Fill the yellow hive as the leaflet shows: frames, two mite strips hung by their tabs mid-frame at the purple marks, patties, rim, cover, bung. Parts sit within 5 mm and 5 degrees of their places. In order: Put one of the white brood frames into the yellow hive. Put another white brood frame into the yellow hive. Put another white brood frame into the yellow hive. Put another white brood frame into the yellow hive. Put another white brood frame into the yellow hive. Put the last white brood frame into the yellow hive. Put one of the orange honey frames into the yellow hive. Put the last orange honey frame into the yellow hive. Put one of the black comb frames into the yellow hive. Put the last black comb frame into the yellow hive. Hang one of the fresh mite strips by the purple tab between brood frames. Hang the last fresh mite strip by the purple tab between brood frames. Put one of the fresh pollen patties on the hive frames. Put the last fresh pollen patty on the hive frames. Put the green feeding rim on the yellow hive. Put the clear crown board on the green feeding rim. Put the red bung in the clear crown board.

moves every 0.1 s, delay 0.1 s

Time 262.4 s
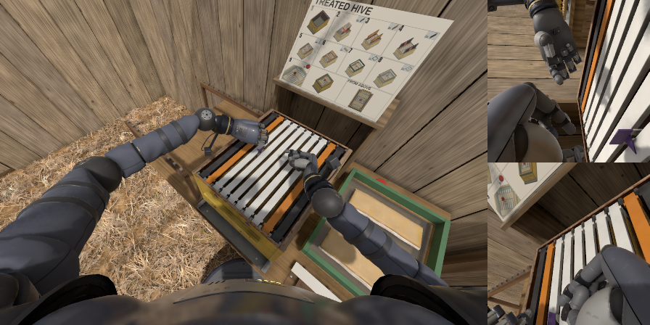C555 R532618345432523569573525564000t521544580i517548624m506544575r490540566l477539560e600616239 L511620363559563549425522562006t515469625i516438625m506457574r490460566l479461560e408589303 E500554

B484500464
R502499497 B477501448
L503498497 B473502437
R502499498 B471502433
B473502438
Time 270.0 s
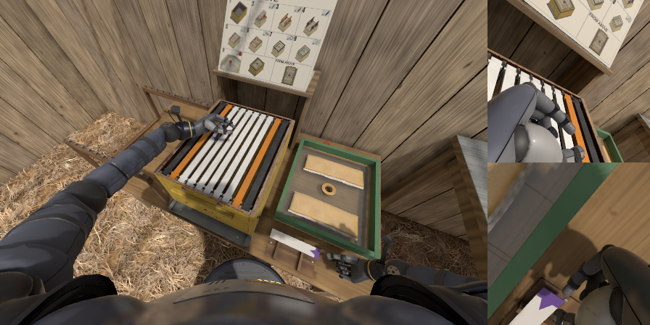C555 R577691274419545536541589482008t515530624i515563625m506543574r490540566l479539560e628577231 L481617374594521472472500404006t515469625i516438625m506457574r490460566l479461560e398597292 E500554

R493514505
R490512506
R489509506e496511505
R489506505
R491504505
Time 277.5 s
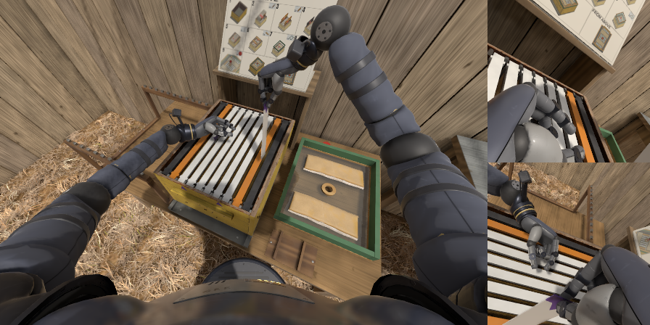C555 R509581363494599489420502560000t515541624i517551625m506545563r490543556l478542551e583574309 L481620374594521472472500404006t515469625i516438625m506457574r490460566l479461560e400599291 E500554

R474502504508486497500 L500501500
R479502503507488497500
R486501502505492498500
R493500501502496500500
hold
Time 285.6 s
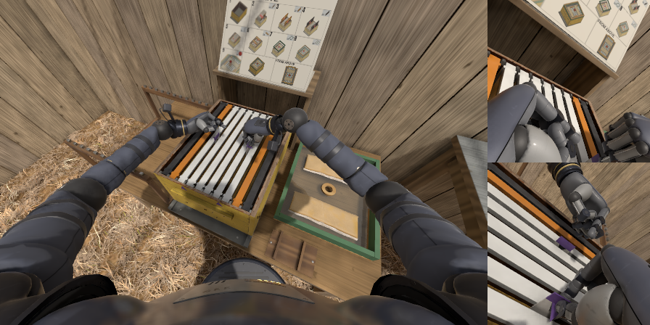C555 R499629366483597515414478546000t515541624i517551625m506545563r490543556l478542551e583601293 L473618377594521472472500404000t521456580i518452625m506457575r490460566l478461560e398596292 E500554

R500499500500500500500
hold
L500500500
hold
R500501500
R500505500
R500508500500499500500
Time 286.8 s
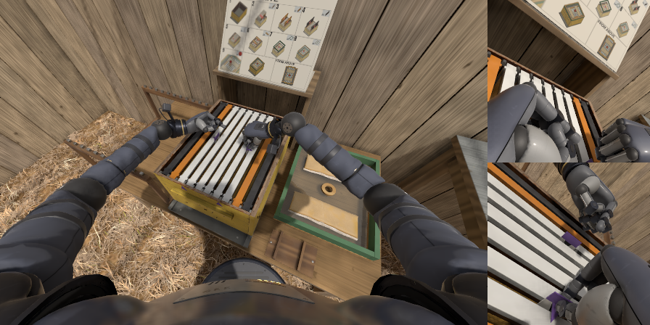C555 R499633366483597514413478545000t515541624i517552625m506545563r490543556l478542551e582602293 L473618377594521472472500404000t521456580i518452625m506457575r490460566l478461560e398596293 E500554

hold
hold
hold
Rt503516494i503486494
Rt501505498i501495498
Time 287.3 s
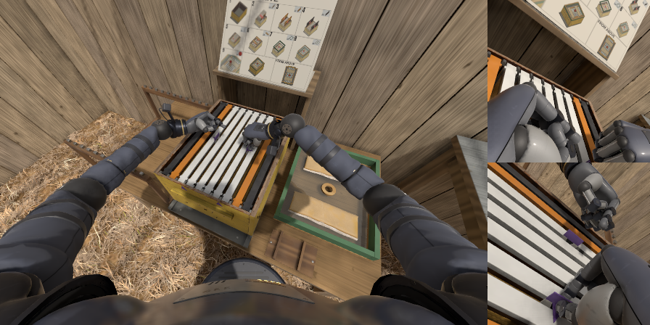C555 R498634366483597514413478545000t515541624i517552625m506545563r490543556l478542551e582602293 L473618377594521472472500404000t521456580i518452625m506457575r490460566l478461560e398596293 E500554

Rt500499500i499501500
Rt500498500i499502500
Rt500497500i499503500
Rt500496500i499503500
Rt500491500i498507499m500498503r500498504l501498503
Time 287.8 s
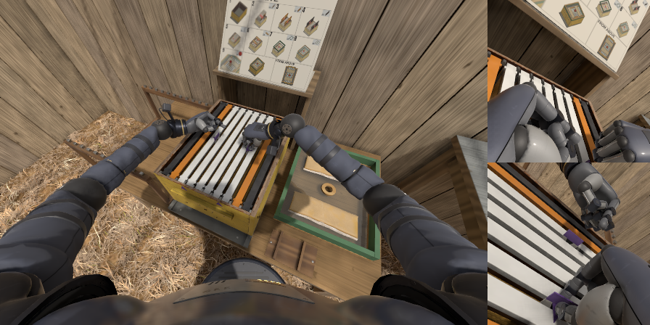C555 R498634366483597514413478545000t515538624i516555625m506545563r490543556l478542551e582603292 L473618377594521472472500404000t521456580i518452625m506457575r490460566l478461560e398596293 E500554

Rt500491500i499506500m500497505r500499504l500499503
Rt500492500i499505500m500499507r500498506l500499504
Rt500499500r500499504l500499502
Ri500501500r500500504l500500502
Rm500500502r500500502l501498503
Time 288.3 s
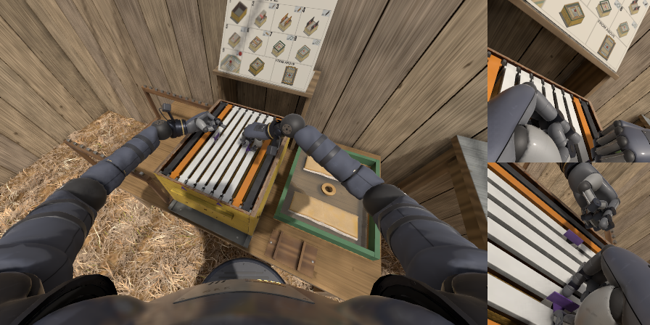C555 R498635366483597514413478545008t515529624i515562625m506543570r490541562l478540555e582603292 L473618377594521472472500404000t521456580i518452625m506457575r490460566l478461560e398596292 E500554

Rt500501500m500500502r500500502
Rm500500502r500500502l501499503
Rm500500502r500500502
Rm500501502 L500499500
R500496499e501496500 L500496500e502499499
R500489499e501490500 L500489500e502492499
R500482500e500483500 L501482499e501483500
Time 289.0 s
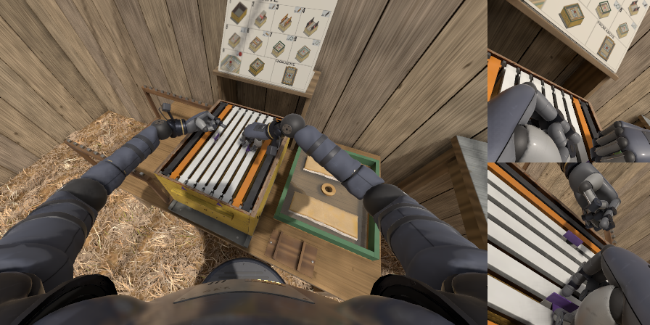C555 R498634366483597514413478545007t515531624i515562625m506543574r490541566l479539560e582603292 L473618377594521472472500404000t521456580i518452625m506457575r490460566l478461560e398597292 E500554

R500476500e500479500 L500475499e499478500
R500473500e501477501 L500473500e498476500
R500476500e501478501 L500476500e499478500
R501480500e500479500 L500479500e500479500
R501480500e500479499 L500480500e500479500
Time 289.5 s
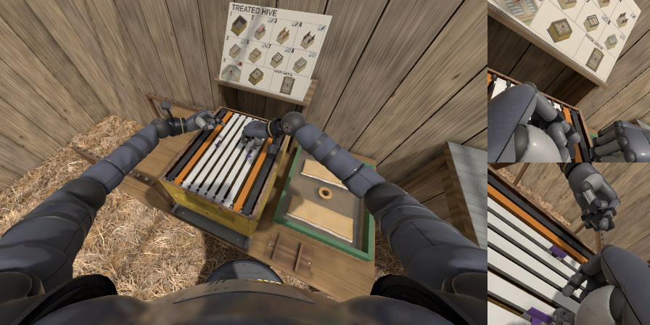C555 R498633366483597514413478545007t515531624i515562625m506544574r490541566l479539560e582603293 L473616377594521472472500404000t521456580i518452625m506457575r490460566l478461560e398597292 E500554

R500479500e500479500 L500478500e500478500
R500479499e500479500 L500479500e500479500
R500479499e500479500 L500480500e500480500
R500480500e500480500 L500480500e500480500
R500484500e499481499 L500483499e501481500
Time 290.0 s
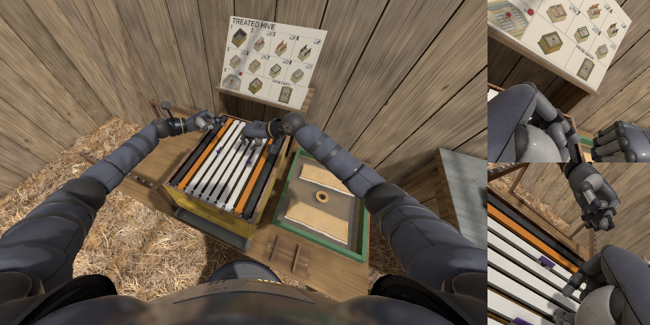C555 R499633366483597514413478545007t515531624i515562625m506544574r490541566l479539560e582603293 L473616377594521472472500404000t521456580i518452625m506457575r490460566l478461560e398597292 E500554

R500490500e499485498 L500490499e503485500
hold
hold
hold
hold
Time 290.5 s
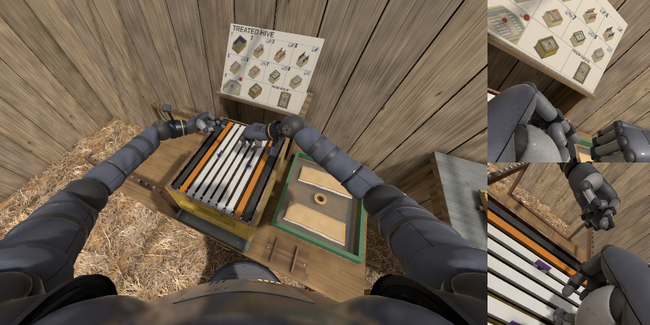C555 R499635366483597514413478545007t515531624i515562625m506544574r490541566l479539560e582603292 L473618377594521472472500404000t521456580i518452625m506457575r490460566l478461560e399597292 E500554

hold
Rt500499501i500503501
Rt500486503i499519501m499501506r500500503l500500501 L500499500
Rt499462500i499543495m498523533r498507526l500499512
Rt499446489i500551487m497561539r497539547l497517538
Rt500452483i505544482m499575524r498576537l493558540
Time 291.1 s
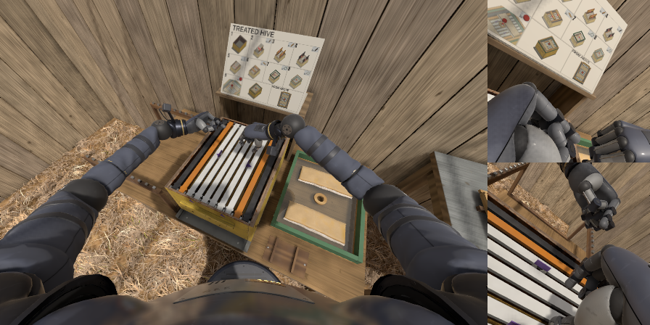C555 R499635366483597514413478545037t515514627i515585626m505547588r488540575l479538564e582603292 L473618377594521472472500404000t521456580i518452625m506457575r490460566l478461560e399597292 E500554

Rt500470482i504524487m500562499r500574511l488581511
Rt501487490i505511493r499544493l494562487
Rt501495495i503504497r500517493l499529480
Rr499510494l501510489
R502500499500501500500t500507505i500491507m500492507r499495505l502495505 L499499500
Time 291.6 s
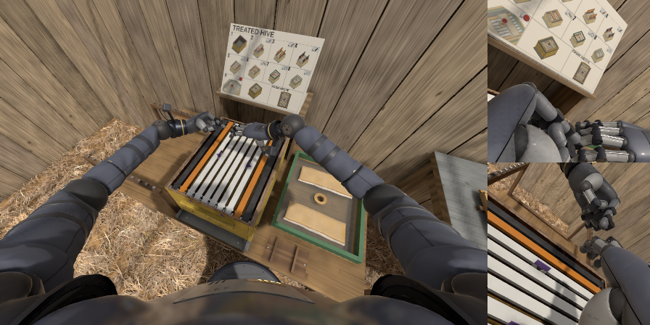C555 R499635366483597514413478545096t515464607i521629608m504630609r488624609l469621588e582603292 L473618377594521472472500404000t521456580i518452625m506457575r490460566l478461560e399597292 E500554

R507501497500503500500t500512509i500488510m500488510r500489509l502489510 L497498499499500501500
R515503493499507500500t500511508i500488509m500487509r500489509 L494496498499499503500
R526505488498512500500t500509506i500494504m500494504r500495503l501496504 L490494497499499505500
R534506484497515500500i500496502m500496502r500498501 L486492496499499506500
R539507482497517500500t500499500m500499500r500499501 L484491495499499507500
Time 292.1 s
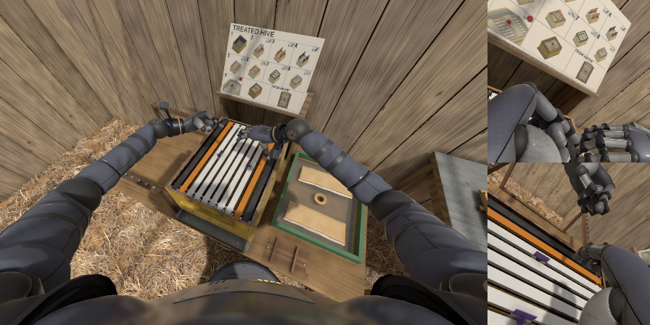C555 R505636363484598515419479554096t515476616i521616618m504617619r488616616l472613596e587604287 L470617376593524473473498404000t521456580i518452625m506457575r490460566l478461560e395595291 E500554

R541508482497519499500t500492495m500499501 L483490495498499508500
R541508482497519499500t500499499i500499501 L482490496498499509500
R541508482497519499500t500505503i500501500m500501500 L482490496498499508500
R541508482496519500500t500510504i500497501m500498500 L483490496498499508500
R542508482496519500500t500501500i500499500m500499500 L483491495498499508500
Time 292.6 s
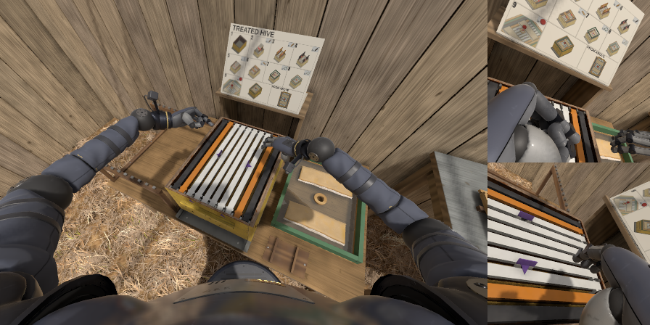C555 R527640354490599514442483579096t515476617i521615619m504616620r488616617l472613596e601606270 L461612374589537474476491403000t521456580i518452625m506457575r490460566l478461560e385586289 E500554

R542508482497519499500t500501500i500499500 L483490495498499508500
R541508482497518499500t500506503i500497502m500498501 L483490496498499508500e485478495
R541509481496518499500t500499500i500501500m500500501 L482490496498499509500e487479496
R541512482496519499500t500504501i500499500m500499500 L481490496498499509500e488482494
R539518482497519499500t500496498i500502499m500501500 L480489495498499509500e489483494
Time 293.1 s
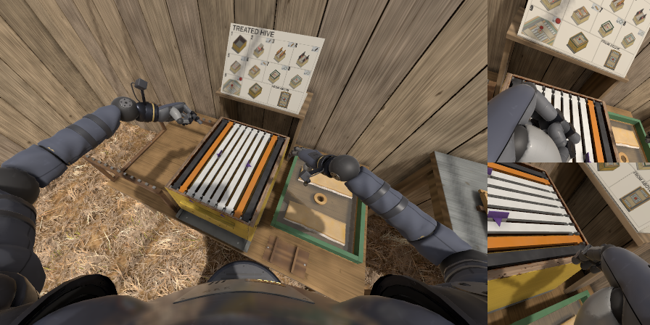C555 R550644344494599510473489595096t515483620i521612620m504614621r488616617l472613596e611604254 L451607372583549475480484403000t521456580i518452625m506457575r490460566l478461560e377576286 E500554

R536526481497519499500 L478488494498499509500e488482492
R533534481497518499500 L476487494498499509500e489483492
R529541481497517499500i500501500 L475486494498498509500e489483491
R524546483497515499500 L474487494498498509500e490483491
R519549485498513500500 L475487494498499509500
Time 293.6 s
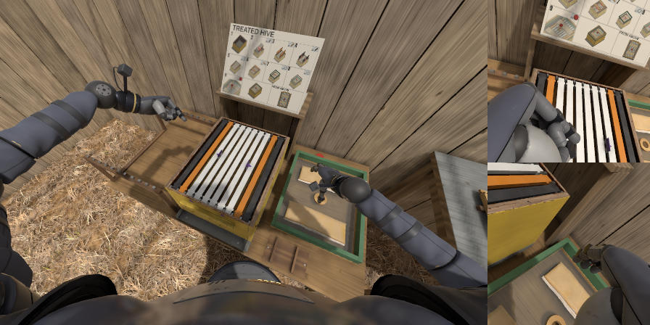C555 R569660334498600506506494600096t515479618i521614619m504615621r488616617l472613596e613605239 L439601369575561475486478404000t521456580i518452625m506457575r490460566l478461560e371567282 E500554

R517551485498512500500 L475487494498499508500
R516552485498512499500 L475487494498499508500
R515552486498512499500 L475487494498499508500
R514550486498511499500 L476487494499500508500
R513546487498510499500 L478488495499500507500
